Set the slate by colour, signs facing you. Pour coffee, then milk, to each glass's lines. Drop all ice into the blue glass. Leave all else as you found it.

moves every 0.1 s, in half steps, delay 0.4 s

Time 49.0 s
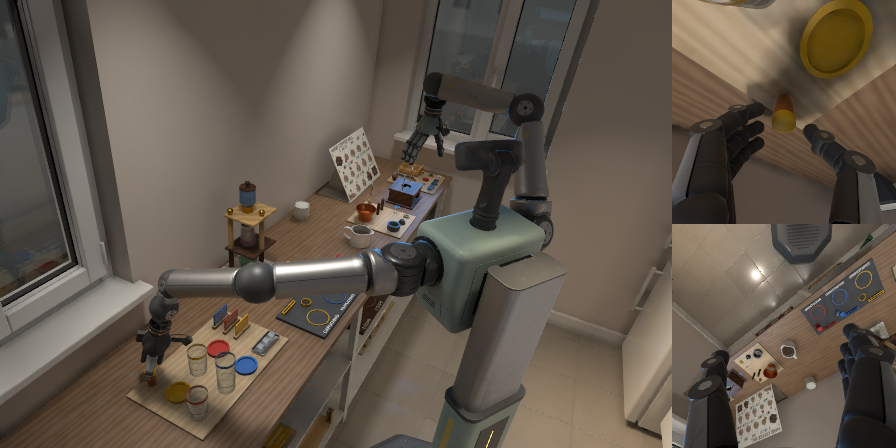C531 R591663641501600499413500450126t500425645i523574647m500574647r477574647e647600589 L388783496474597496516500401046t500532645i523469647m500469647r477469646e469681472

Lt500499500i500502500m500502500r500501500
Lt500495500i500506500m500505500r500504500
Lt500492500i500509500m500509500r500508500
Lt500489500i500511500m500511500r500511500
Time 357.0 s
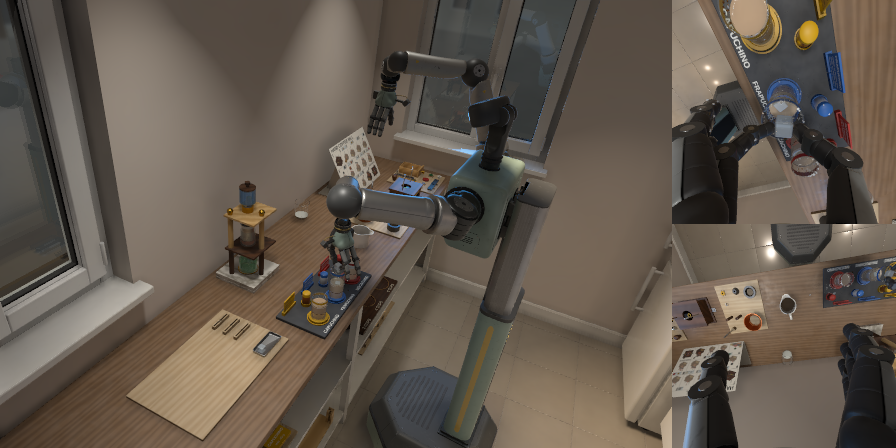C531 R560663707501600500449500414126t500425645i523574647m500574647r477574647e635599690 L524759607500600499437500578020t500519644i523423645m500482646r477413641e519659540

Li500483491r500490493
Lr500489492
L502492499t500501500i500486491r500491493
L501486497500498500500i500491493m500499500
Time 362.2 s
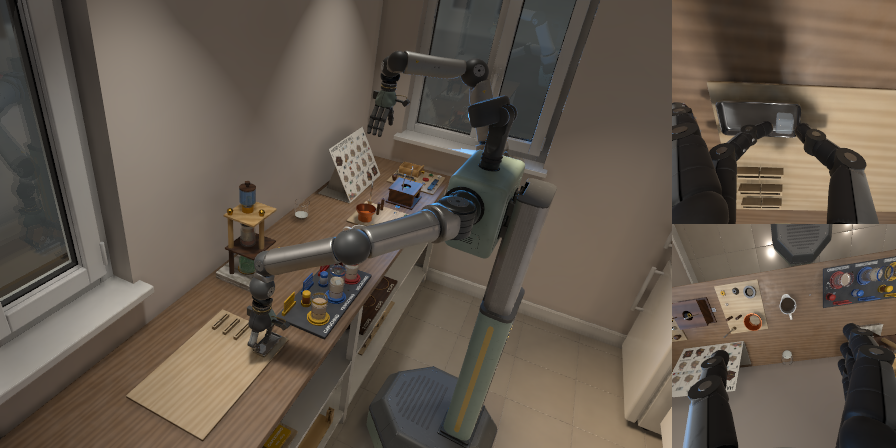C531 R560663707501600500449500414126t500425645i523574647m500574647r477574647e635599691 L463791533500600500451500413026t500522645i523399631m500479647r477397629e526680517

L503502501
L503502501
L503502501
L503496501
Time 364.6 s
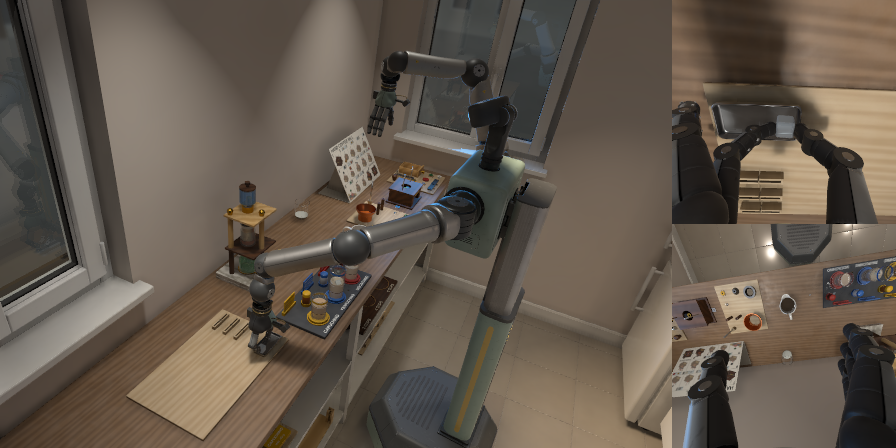C531 R560663707501600500449500414126t500425645i523574647m500574647r477574647e635599691 L463792534500600500451500413017t500519644i523408637m500485646r477404635e526681517

L503480501i500506503r500504503
L503490501i500506503r500505503
hold
Lr500499499
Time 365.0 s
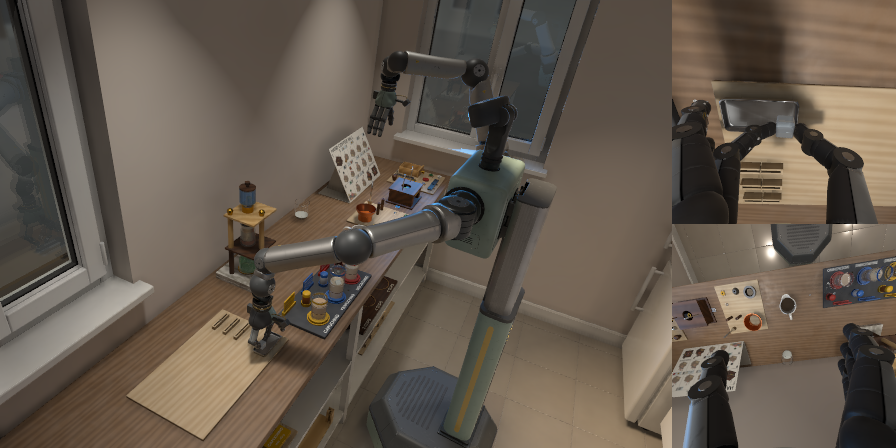C531 R560663707501600500449500414126t500425645i523574647m500574647r477574647e635599691 L463787533499600500451500413017t500519644i523415642m500485646r477411640e527679515

Lr500500499
Lr500501500
Lr500503502
L510490509500502500500r500505502
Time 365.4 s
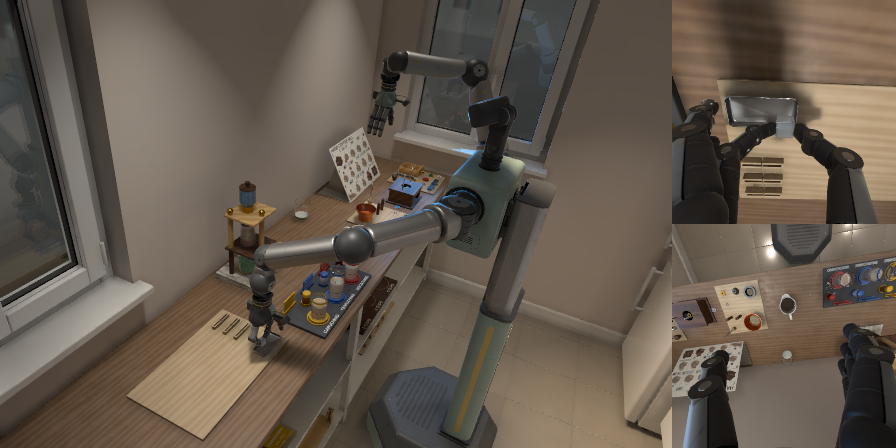C531 R560663707501600500449500414126t500425645i523574647m500574647r477574647e635599691 L463785533500600500451500413017t500519644i523422645m500485646r477416643e527678514

L519480520500506500500
L536464540500510500500r500502501
L549450558500516500500r500502501
L562440572502520499500
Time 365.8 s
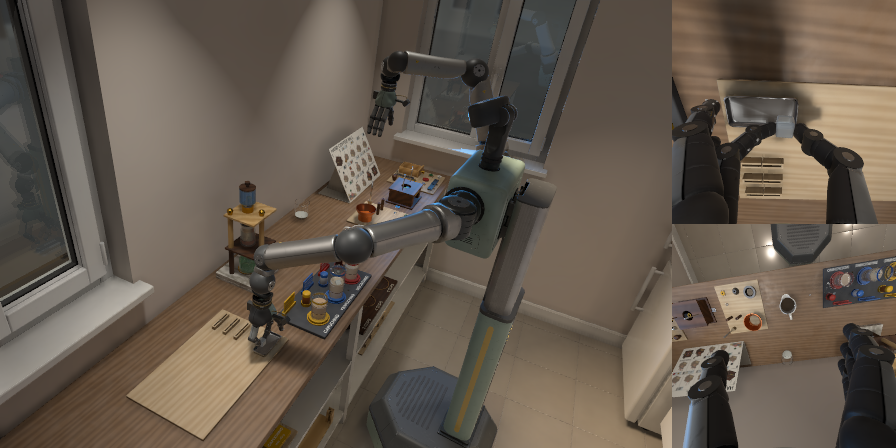C531 R560663707501600500449500414126t500425645i523574647m500574647r477574647e635599691 L463785534500600500451500413017t500519644i523422645m500485646r477417643e527678514

L573434583501524497500
L576436586499526498500e504474494
L575442588500524500500e497474508
L576452590499524498500
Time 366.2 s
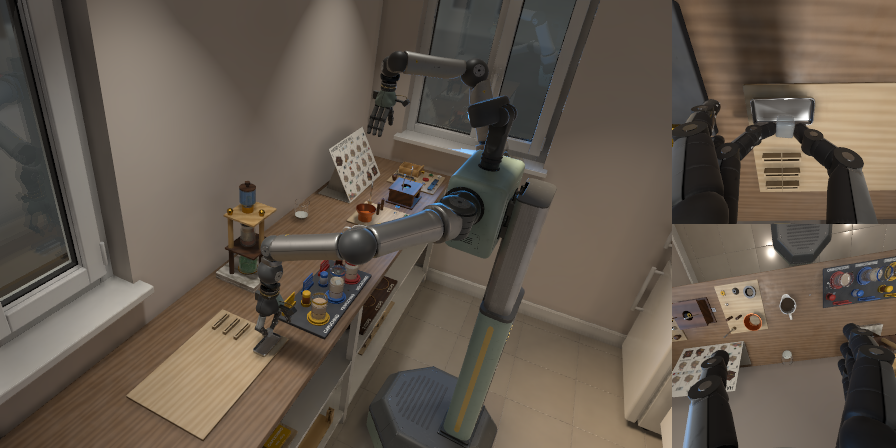C531 R560663707501600500449500414126t500425645i523574647m500574647r477574647e635599691 L471777543499600500443500418017t500519644i523422645m500485646r477421645e531673508

L578460591499526498500
L578468591501526497500e479480539
L579470593502526499500e477466548
L579468593502526499500e475464555
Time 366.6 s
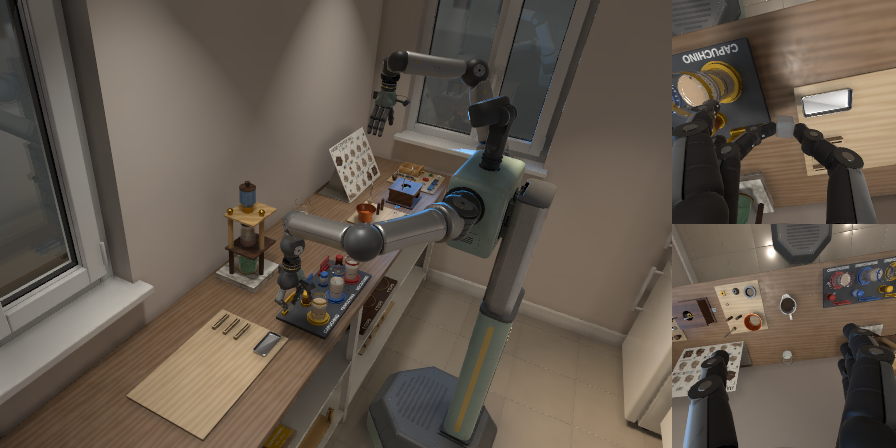C531 R560663707501600500449500414126t500425645i523574647m500574647r477574647e635599691 L485765559499600500431500428017t500519644i523422645m500485646r477422645e532669507

L581470592501528497500e473462567
L579480589499526498500e473460578
L573490583500524500500e476470579
L561504570502520499500e480490573
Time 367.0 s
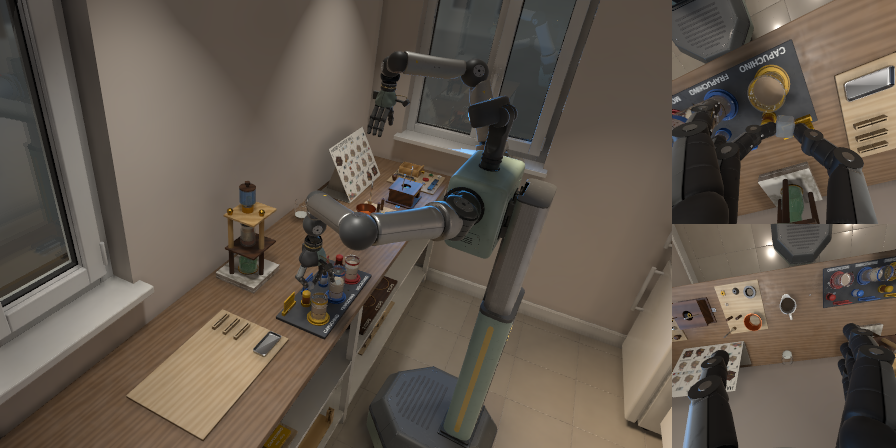C531 R560663707501600500449500414126t500425645i523574647m500574647r477574647e634599690 L503757581499600500417500445017t500519644i523422645m500485646r477422645e526662517

L547516552501514497500e484502561
L530518531502510499500
L515514516
L506508504500502500500
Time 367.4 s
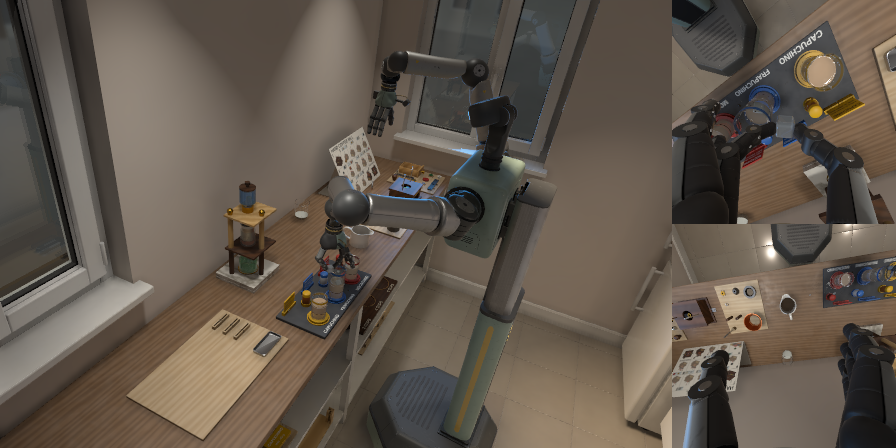C531 R560663707501600500449500414126t500425645i523574647m500574647r477574647e634599691 L518754598500600500408500460017t500519644i523422645m500485646r477422645e522656530

L503502501
hold
hold
hold
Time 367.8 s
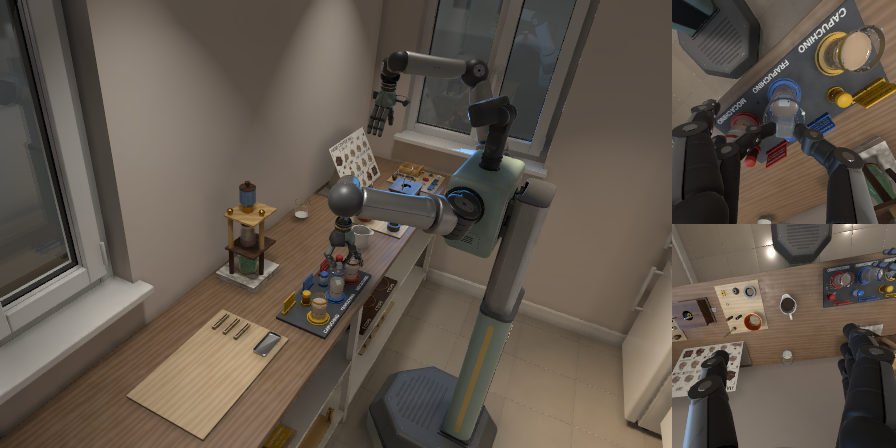C531 R560663707501600500449500414126t500425645i523574647m500574647r477574647e635599691 L525758606500600500405500467017t500519644i523422645m500485646r477422645e520657539

hold
hold
L501500497
hold
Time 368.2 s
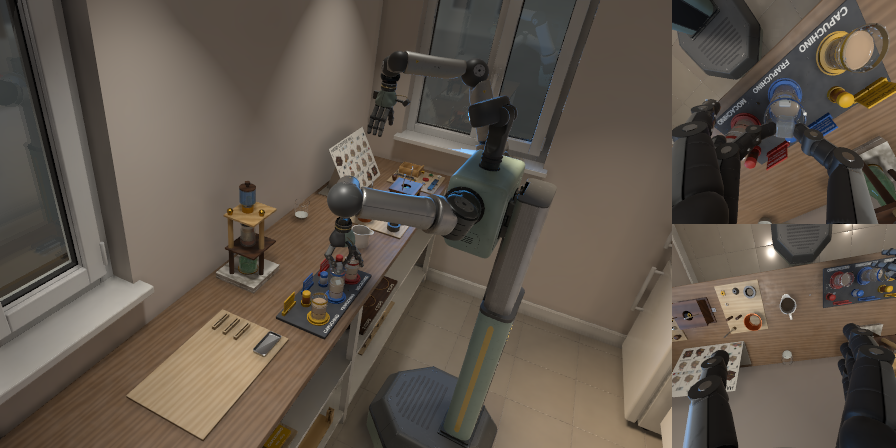C531 R560663707501600500449500414126t500425645i523574647m500574647r477574647e635599691 L525758606500600500405500468017t500519644i523422645m500485646r477422645e520657539

L502498499
hold
hold
Lt500495499m500506498
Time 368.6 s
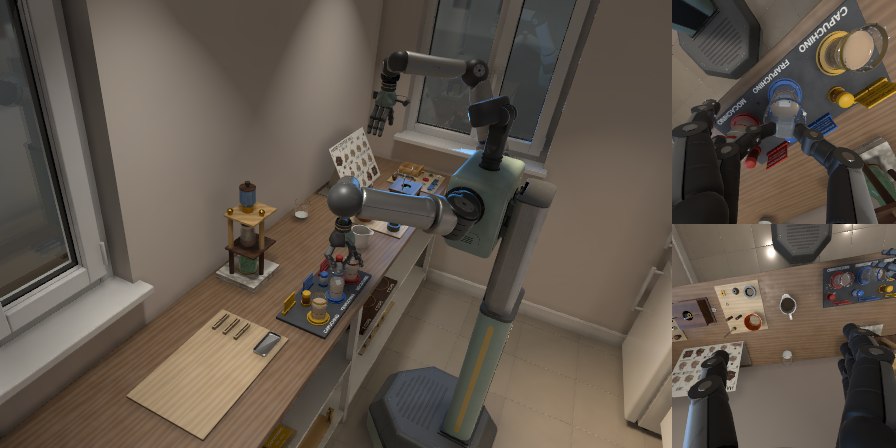C531 R560663707501600500449500414126t500425645i523574647m500574647r477574647e635599691 L524759606500600500405500468017t500519644i523422645m500485646r477422645e520658539

Lt500499500m500501500
Lt500501500m500499500
hold
Lt500501500m500500499
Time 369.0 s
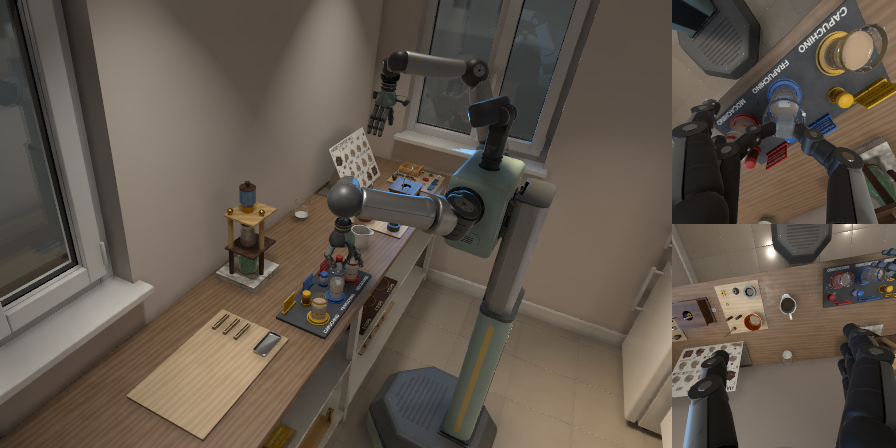C531 R560663707501600500449500414126t500425645i523574647m500574647r477574647e635599691 L524758606500600500405500468017t500519644i523422645m500485646r477422645e520657539

Lt500502500m500499500
Lt500504500m500497500
Li500495498m500495500r500495498
Lt500502500i500486492r500486492
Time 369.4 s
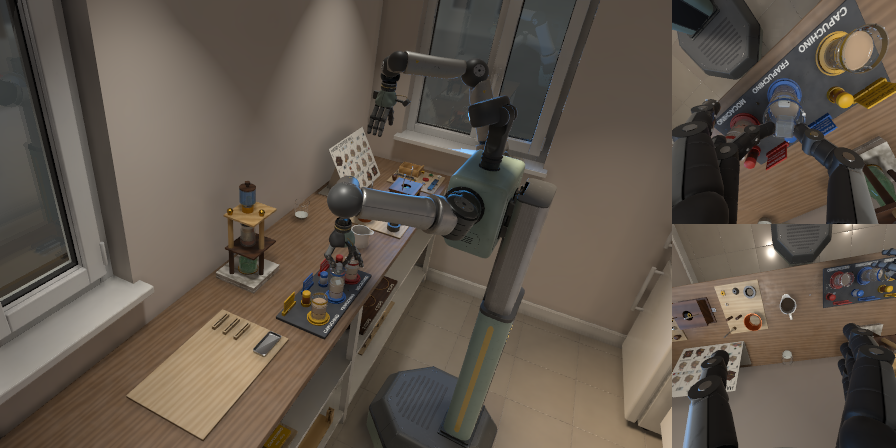C531 R560663707501600500449500414126t500425645i523574647m500574647r477574647e635599691 L524758606500600500405500468020t500520645i523422645m500483647r477422645e520657539

Li500485491r500483490
L502496499t500502500i500487491m500497500r500484489
L502488499t500506500i500488491m500494500r500488491
L503478501t500509500i500491493m500491500r500492494
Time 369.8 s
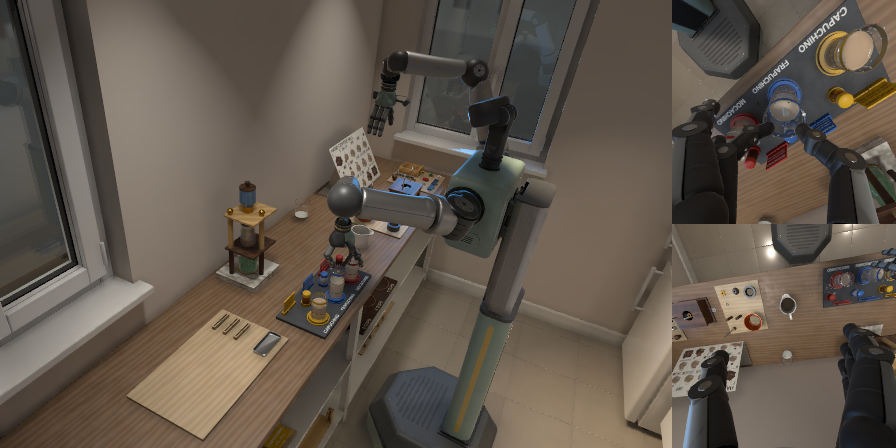C531 R560663707501600500449500414126t500425645i523574647m500574647r477574647e635599691 L524758606500600500405500468026t500523645i523419644m500480646r477420644e520657539

L503464501t500511500m500489500r500495496
L502452499t500512500i500496497m500488500
L504442500m500492500e512458497
L504436500r500498498e516446498
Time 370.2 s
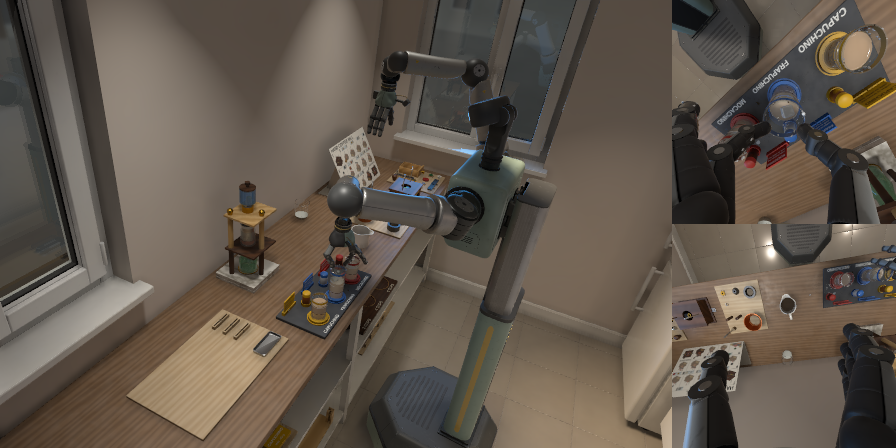C531 R560663707501600500449500414126t500425645i523574647m500574647r477574647e635599691 L524757606500600500405500468032t500525645i523405635m500476646r477403634e520657539

L503434501e516454496
L502438499e515462494
L503446501e516458498
L503458501e515462500
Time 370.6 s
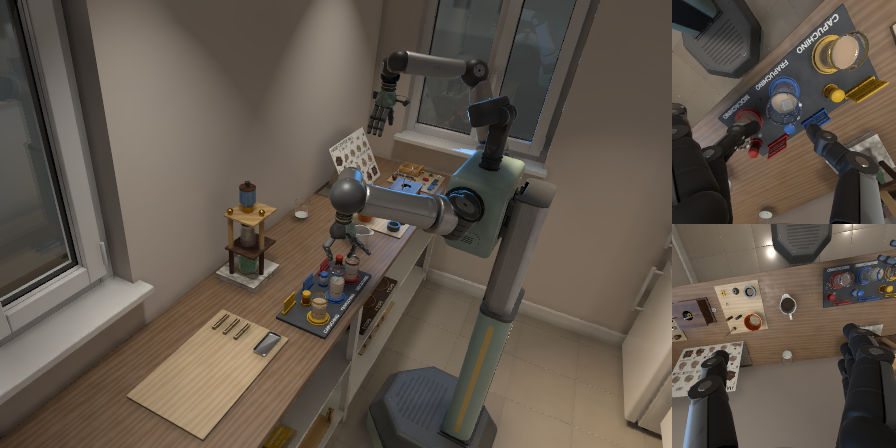C531 R560663707501600500449500414126t500425645i523574647m500574647r477574647e635599691 L524746606500600500405500468057t500538645i523397629m500463646r477400631e523648537

L502470499500500500500e511476500
L502482499
hold
hold
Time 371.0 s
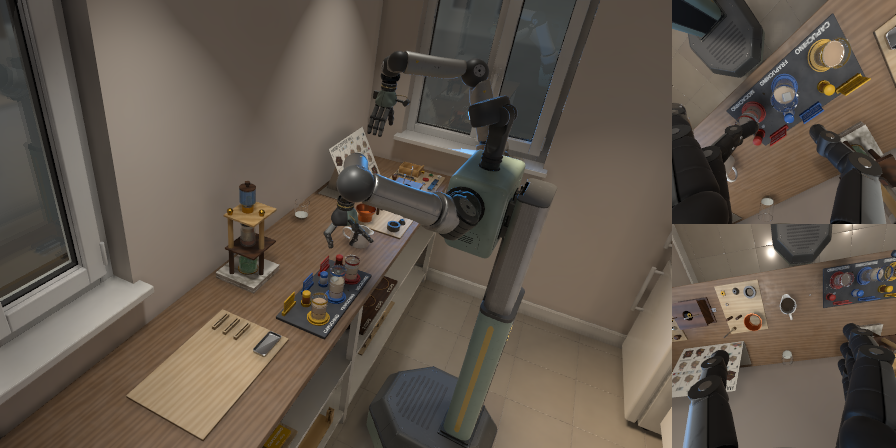C531 R560663707501600500449500414126t500425645i523574647m500574647r477574647e634599690 L524734606500600500405500468060t500540645i523397629m500463646r477399631e526640535

hold
hold
hold
hold
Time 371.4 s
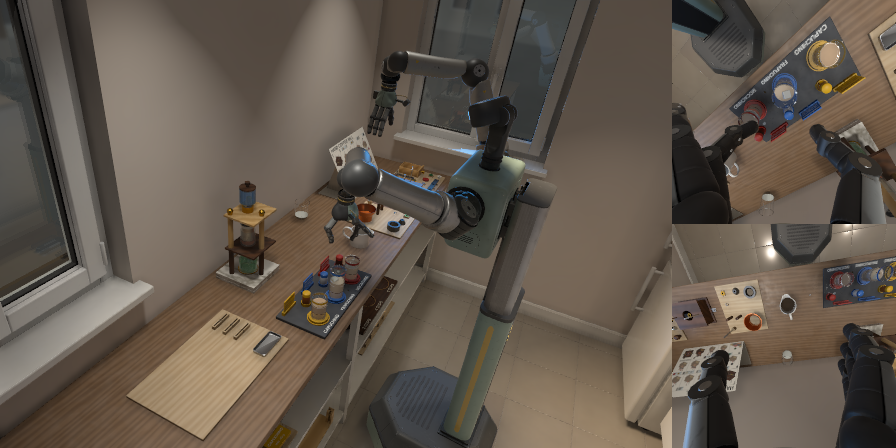C531 R560663707501600500449500414126t500425645i523574647m500574647r477574647e634599690 L524731606500600500405500468060t500540645i523397629m500463646r477399631e527638535

hold
hold
hold
hold
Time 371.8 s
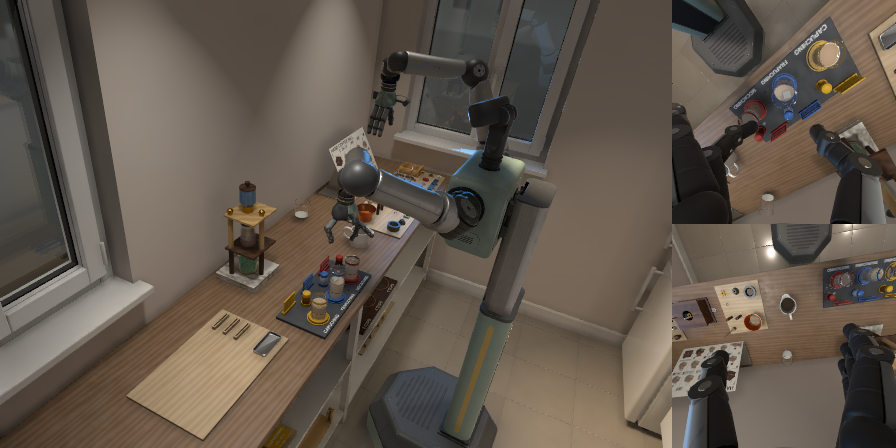C531 R560663707501600500449500414126t500425645i523574647m500574647r477574647e635599691 L524731606500600500405500468060t500540645i523397629m500463646r477399631e527638535

hold
hold
hold
hold
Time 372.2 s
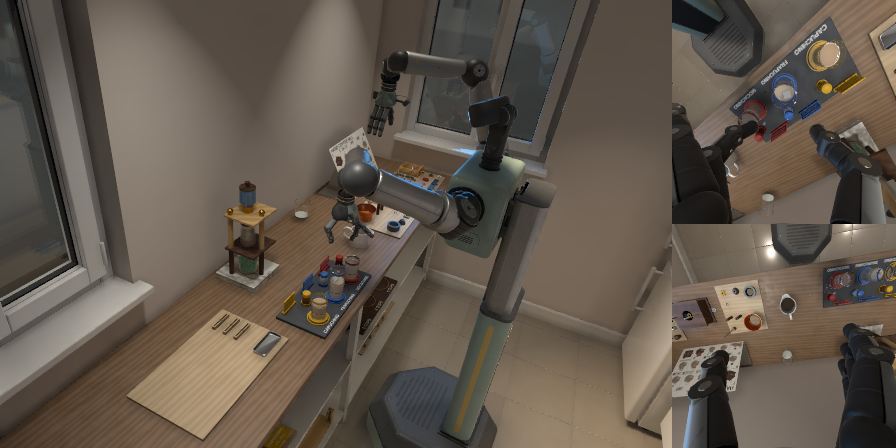C531 R560663707501600500449500414126t500425645i523574647m500574647r477574647e635599691 L524731606500600500405500468060t500540645i523397629m500463646r477399631e527638535

hold
hold
hold
hold
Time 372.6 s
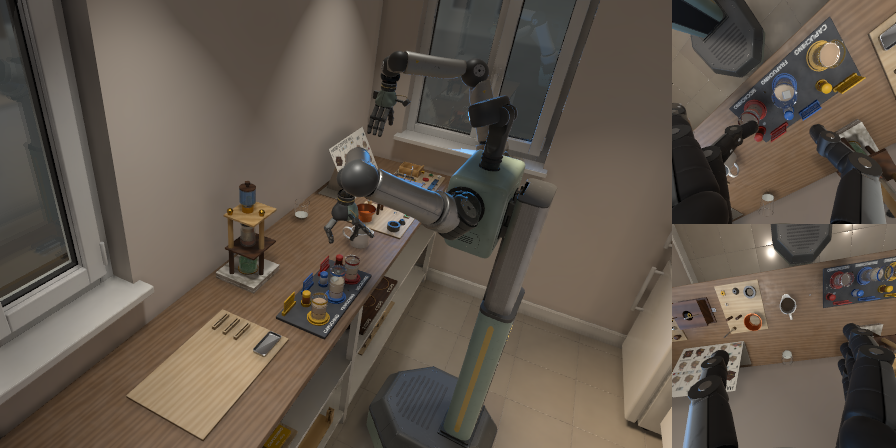C531 R560663707501600500449500414126t500425645i523574647m500574647r477574647e635599691 L524731606500600500405500468060t500540645i523397629m500463646r477399631e527638535

hold
hold
hold
hold
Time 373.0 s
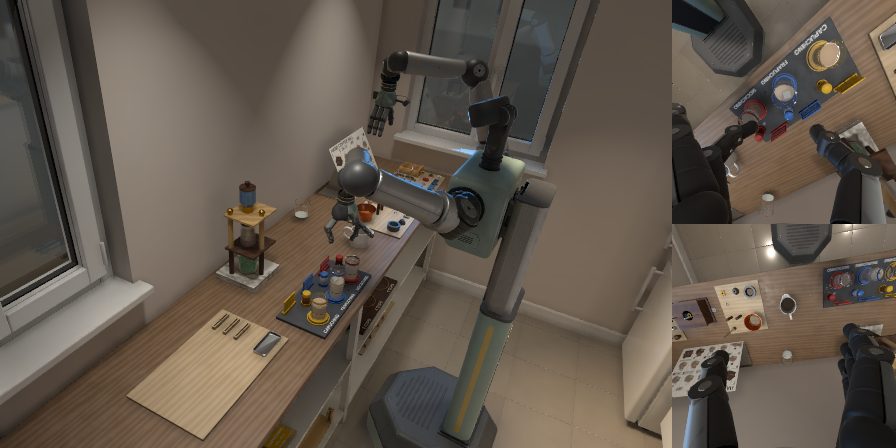C531 R560663707501600500449500414126t500425645i523574647m500574647r477574647e635599691 L524731606500600500405500468060t500540645i523397629m500463646r477399631e527638535

done
